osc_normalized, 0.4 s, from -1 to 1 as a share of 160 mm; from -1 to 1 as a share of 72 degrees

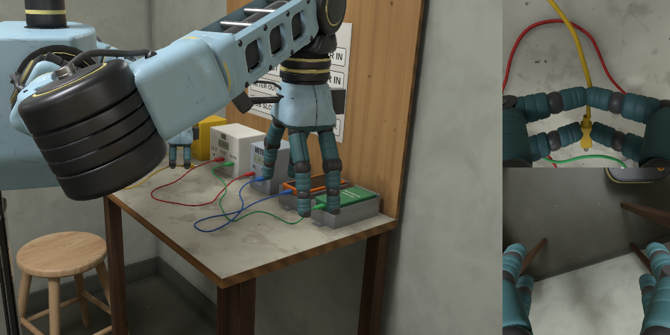R 353 -352 283, 0 0 -100, 0 100 0, 112, tips 19 -66 131, 19 66 131, -19 66 131, -19 -66 131. L 330 408 50, -3 0 -100, 18 98 0, 0, tips 19 5 107, 19 -5 107, -19 -10 106, -19 10 106. Base. Camera 102 -947 520, 29 90 -32, 96 -29 2

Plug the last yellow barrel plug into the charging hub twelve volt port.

[0.000, 0.002, 0.001, 0.000, 0.000, 0.000, -1.00, 0.000, 0.000, 0.000, 0.000, 0.000, 0.000, 0.000, 0.000, 0.000, 0.000, 0.000, 0.000, 0.252, 0.543, -0.068, -0.001, -0.004, 0.284, 1.00, 0.000, 0.000, 0.000, 0.000, 0.000, 0.000, 0.000, 0.000, 0.000, 0.000, 0.000, 0.000, 0.000, 0.000, 0.000]
